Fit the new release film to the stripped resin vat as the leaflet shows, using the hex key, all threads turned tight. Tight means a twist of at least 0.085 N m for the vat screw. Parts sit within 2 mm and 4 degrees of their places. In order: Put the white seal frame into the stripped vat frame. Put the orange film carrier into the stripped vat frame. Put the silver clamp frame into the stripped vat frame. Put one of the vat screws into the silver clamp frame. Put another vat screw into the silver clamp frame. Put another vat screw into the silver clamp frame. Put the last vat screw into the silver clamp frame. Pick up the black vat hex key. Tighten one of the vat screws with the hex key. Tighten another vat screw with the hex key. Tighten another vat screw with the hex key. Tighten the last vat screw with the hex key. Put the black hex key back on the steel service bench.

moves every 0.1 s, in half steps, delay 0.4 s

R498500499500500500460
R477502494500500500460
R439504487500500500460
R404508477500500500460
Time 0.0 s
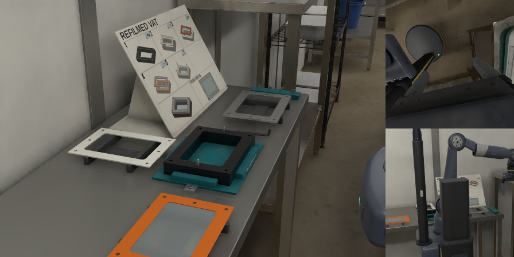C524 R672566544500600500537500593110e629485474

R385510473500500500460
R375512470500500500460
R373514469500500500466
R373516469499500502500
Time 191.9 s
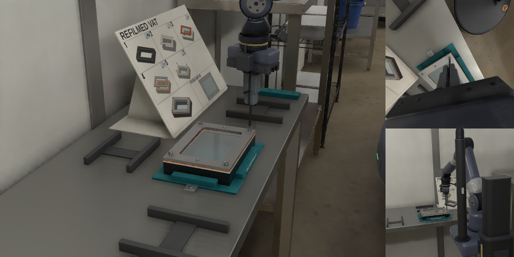C524 R538603514500600500594500466005e605491508

R501500503500392500500
R501500503502392501500
R502498501502392501500
R502498501500390500500
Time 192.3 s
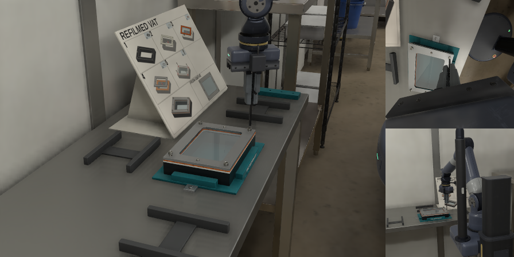C524 R538603514500600500588500547005e605491508

R502498501500392500500
R502500501500390500500
R502500501500390500500
R501498503500392500500
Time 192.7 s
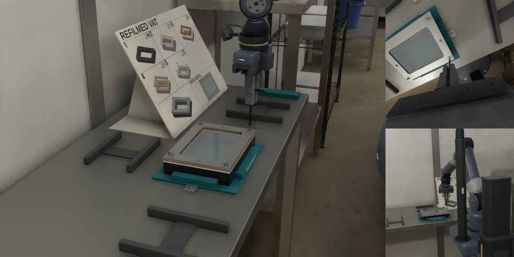C524 R538602514500600500536500593005e605491508

R501498503500392500500
R502498501502390501500
R502500501502390501500
R502500501500390500500
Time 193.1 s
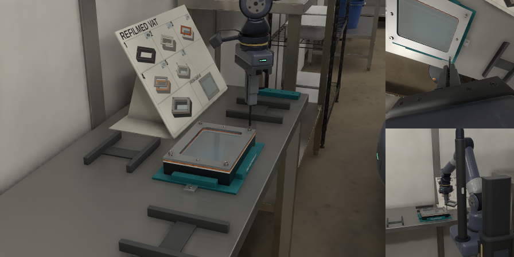C524 R538602515500600500446500584005e605492508

R502500501500390500500
R502498501500390500500
R502498501500394500500
R500498500500416500500
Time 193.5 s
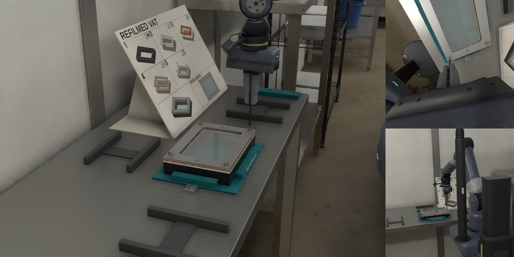C524 R538603515500600500402500518005e605492508

R502498501499444502500
R502498501499464502500
R502500501500478500500
R502500501500488500500
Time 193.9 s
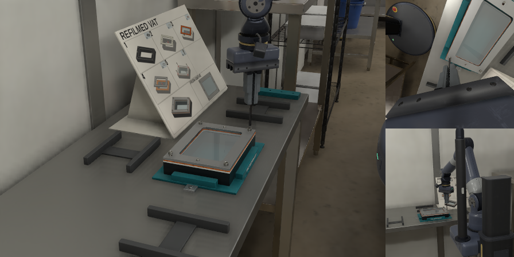C524 R538603514501600500411500455005e605492508

hold
hold
hold
R499504502
